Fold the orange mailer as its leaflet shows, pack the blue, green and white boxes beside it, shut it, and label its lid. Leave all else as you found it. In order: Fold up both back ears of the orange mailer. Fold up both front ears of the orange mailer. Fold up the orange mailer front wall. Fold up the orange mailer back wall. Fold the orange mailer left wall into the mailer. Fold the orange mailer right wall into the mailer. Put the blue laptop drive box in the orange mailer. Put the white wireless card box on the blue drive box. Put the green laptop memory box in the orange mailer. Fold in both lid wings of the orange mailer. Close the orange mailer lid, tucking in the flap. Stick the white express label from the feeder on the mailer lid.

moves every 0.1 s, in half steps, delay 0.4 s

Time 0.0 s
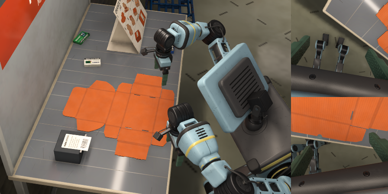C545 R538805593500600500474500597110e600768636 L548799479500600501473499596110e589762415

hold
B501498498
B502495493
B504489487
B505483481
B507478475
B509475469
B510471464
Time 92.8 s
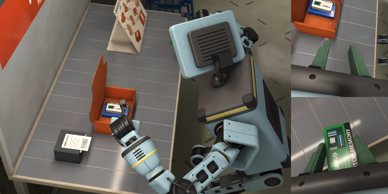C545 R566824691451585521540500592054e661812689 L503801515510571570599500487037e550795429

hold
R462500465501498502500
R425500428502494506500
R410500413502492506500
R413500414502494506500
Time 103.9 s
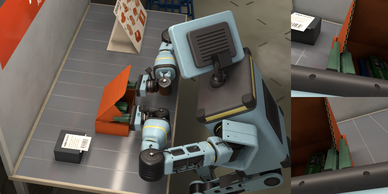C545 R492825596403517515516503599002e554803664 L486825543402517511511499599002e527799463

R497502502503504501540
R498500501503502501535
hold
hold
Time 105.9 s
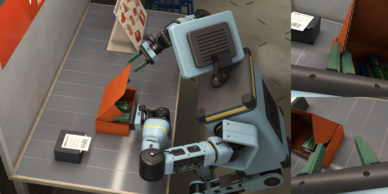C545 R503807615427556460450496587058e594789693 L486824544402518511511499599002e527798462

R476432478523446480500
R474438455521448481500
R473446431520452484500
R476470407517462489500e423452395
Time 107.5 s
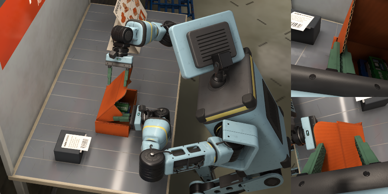C545 R490792556494587450401500513058e547771631 L486825543402517511511498599002e527798462

R499560503499500491500e492528510
R489556505499502488500e493522500 L501500502500500500500
R482550505499502488500e489528491
R477542506499500488500e488528482
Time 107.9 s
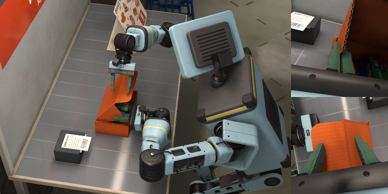C545 R493800555496586450401502512058e546776636 L486825543402517511511498599002e527799462

R474536505499500488500
R483528504502500492500 L500498500
hold
R497508502500502500497
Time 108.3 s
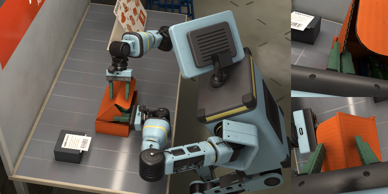C545 R490810556505585448402513512058e544781634 L486825544402518511511498599002e527799462

R497508502500502500496
R499506503
hold
hold
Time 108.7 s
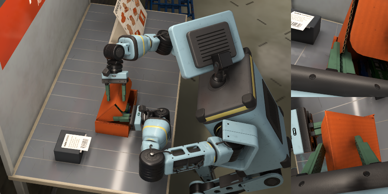C545 R488812556507585448402516512056e543783631 L486825544402518511511499599002e527799462

L498498501501500502518
hold
R499506503500500500503
R499506503
L522500497
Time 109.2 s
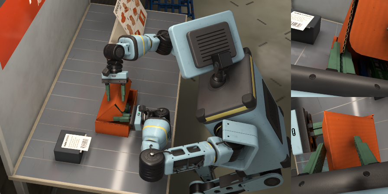C545 R488812556507585448402516512055e543783631 L486825544402518511511499599003e527799462

R499504503502500499497 L565490493
L577488482509502492500e504496488
R499504503 L548494470525508476500
L514510464534512468500
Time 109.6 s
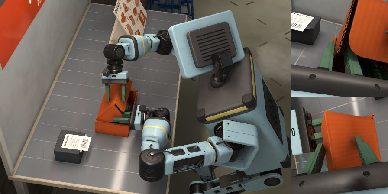C545 R488812556507585448402516512059e543783631 L487824544402517511511498599020e527799462

L495534467532512469500
L489544481523510477500
L493534493
L498524497e506508494
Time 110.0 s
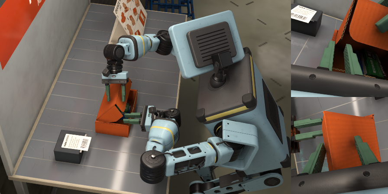C545 R488812556507585448402516512057e543783631 L499823539405526518514485598020e532800452

L500522500500500500500
L500518500
hold
hold
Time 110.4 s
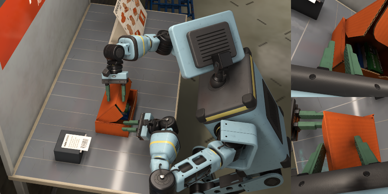C545 R488812556507585449402516512057e543783631 L497831535411536527516469594020e537804443

hold
R501522494504506521500
R506540487506510542500
R509544489507508546500
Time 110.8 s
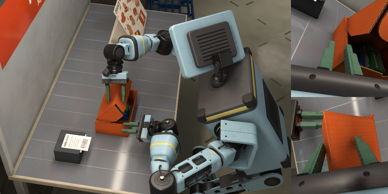C545 R488812556507586449402516512057e543783631 L497832535410534527516469593020e537805443

R509540496506504542500e516492545
R506536498504500531500e513490530
R504532499503500522500e508496519
R506530501504500517500
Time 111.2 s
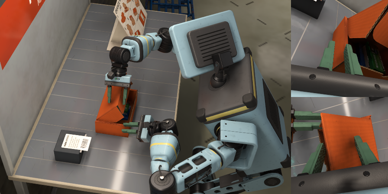C545 R490817554488587452401495516057e545782640 L497832535410534527516469594020e537805443

R508530502503500515500
R513532501503500515500
R514528500503500515500
R510518501
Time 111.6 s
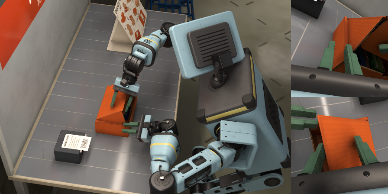C545 R492823553468583455405472516057e547780645 L497832535410534527516469594020e537806443

hold
hold
hold
R514508503497500485519
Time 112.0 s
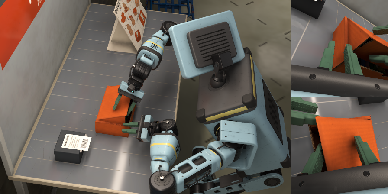C545 R494828552458579456409461515057e548780648 L497832535410534527516468593020e537806443

R527510504495500472500
R524514503497498466500
R514514500495498467500
R510516501495500467500e493520493
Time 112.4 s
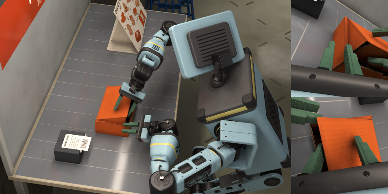C545 R496828552461580455408464516060e548781648 L497832535410534527516468593020e537806443

R506516501494500470500e493516486
R503518501496500476500
R501518502498500482500
R501520502
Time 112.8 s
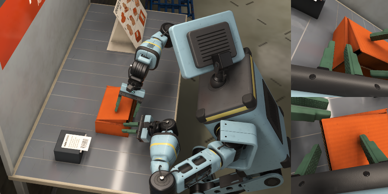C545 R499830552478585453403484516076e547785647 L497832535410534527516468593020e537806443

R501520502
R501516502
R499516503501500494500
hold
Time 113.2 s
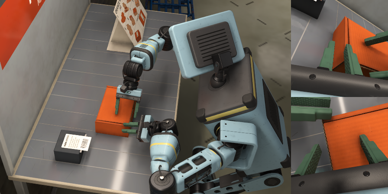C545 R500833552491586451401499516076e546788645 L497832535410534527516468593020e537806443

hold
R496474522504500495460 L479470490497500495540
R492436549507500493460 L459430475493502497500e523446470
R485432582511502495461 L449424457470510506500e537434458
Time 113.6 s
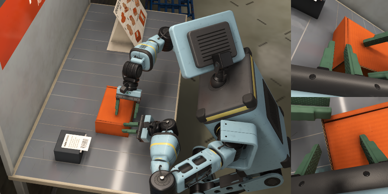C545 R500833552490586450401498516076e546788645 L497832535410534527516468593020e537806443

R484458609517502496500 L450450444445518511500
R480472624519500497500 L459474443428524515500
R478476625521500496500e525480534 L471488450417526517500e530464470
R480474624521500496500e523476528 L483492456414528519500e527466479
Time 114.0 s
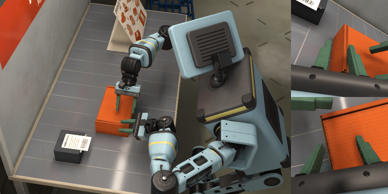C545 R498825560492588454401500516048e548783649 L491822531410536527517473595046e542797437

R483474615519500497500e520480523 L487494458414528519500e523474484
R487484571513500498500 L484496458414528519500e523474484
R494496523 L482498459416528518500e522482486
L479500458416528518500e517502486
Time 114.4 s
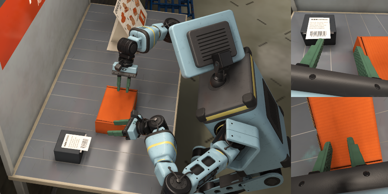C545 R494818586495594467401500517030e554779657 L483817519411540522535530589060e549789431

L473506463417526517500
L451520473431522515500
L434532484450516512500
R500502500 L454526492473508506500
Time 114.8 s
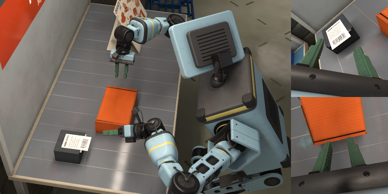C545 R492816599496597474401500516030e555777658 L480816510410540516542580543060e554786427

L484510498
hold
hold
hold
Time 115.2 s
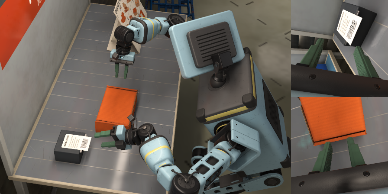C545 R491816599496597475401500516030e555777658 L469821505408537511537593497060e552787429

hold
L491532518500500500474
L478560536500498500500e455512540
L468556536
L464532522
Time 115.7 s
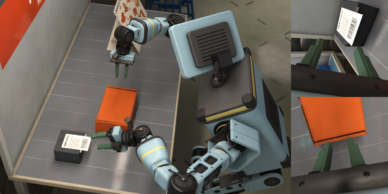C545 R492816599496597475401500516030e555777658 L468821504408537511537593495060e552787429

L462516511
L463506506
L476500504
hold
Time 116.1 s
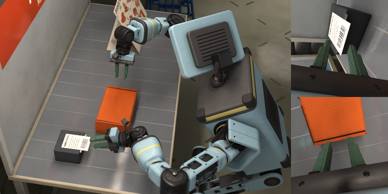C545 R491816599496597475401500517030e555777658 L463831511408537510537593496034e543790437

hold
hold
L499500498
hold
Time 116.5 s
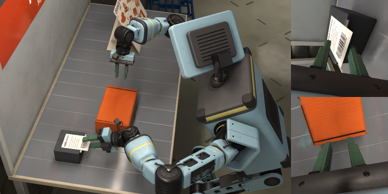C545 R492816599496597475401500516030e555777658 L457832512408537510537593496034e541790439

L500500500499500498466
hold
L500500500
hold
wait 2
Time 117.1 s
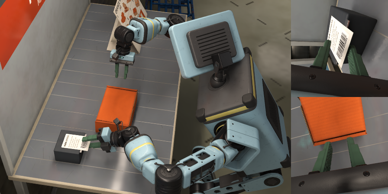C545 R492816599496597475401500516030e555777658 L457832512408538510537593495014e541790439

L502484499502500499500
L500448500e509472496
L502418503e512454499
L507410510e511454502
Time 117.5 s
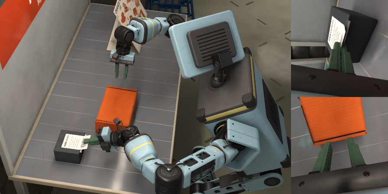C545 R492816599496597475401500516030e555777658 L457832512408537510537593495000e541790439

L522428533e499460517
L544464569e481468539
L562488596500502500500e467474558
L567498604e461478572
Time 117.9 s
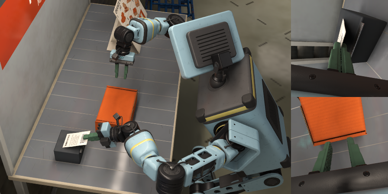C545 R492815599496597475401500516030e555777658 L457817513408537510537593496000e543782439

L567502604500502500500e461480582
L566502602e464478589
L566500602500502500500e468480596
L567502604500504500500e474484604
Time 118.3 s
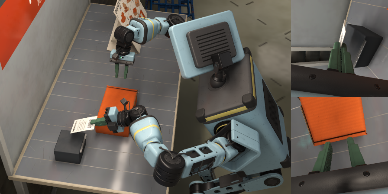C545 R492816599496597475401500516030e555777658 L468812528408538511537593496000e537776451

L567504604e479488608
L566500602500502500500e486490613
L552502578e494494588
L524502537
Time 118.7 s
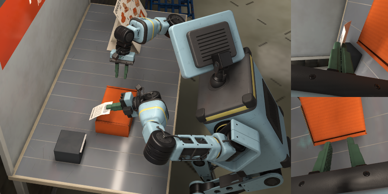C545 R492816599496597475401500516030e555777658 L483812551408537513537593495000e530772472

hold
R499500498
hold
R496504491 L497506499
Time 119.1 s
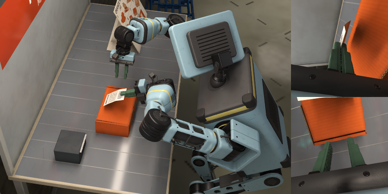C545 R492816599496597475401500516030e555777658 L495812570408537514537593494000e528770490

R487512473 L491520494
R479518458500498500500 L491528489
R478520452 L496528493
R480520453 L505528497
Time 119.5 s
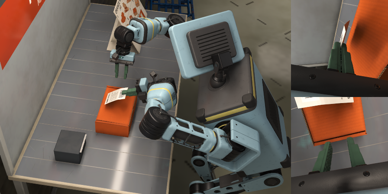C545 R491816599496597475401500517030e555777657 L495812570408537514537593495000e528771490

R482520455 L513530498
R484520451e481502457 L518532498
R485520445e480502453 L515534497
R487520441e483506453 L512534499e495512511
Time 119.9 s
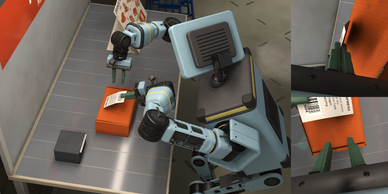C545 R487819590496597475401500516030e549779649 L494818569408537514537593495000e527774489

R489522440e483508453 L509534499e497514514
R493528450 L506526498499500498500
R497544466
R498546482 L500504500
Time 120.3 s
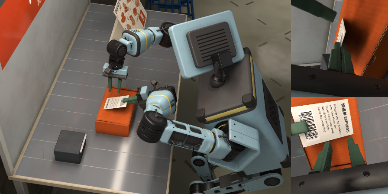C545 R484824578496597475401500515030e545780639 L497825568408537514537593495000e526778492

R498534494
R500520500
hold
hold
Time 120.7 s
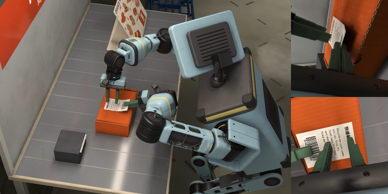C545 R483832569496597475401500515030e543784633 L498830568408538514537593494000e525780492

L500494500501500502512
L504492499
L526488492
R500516500 L543482478
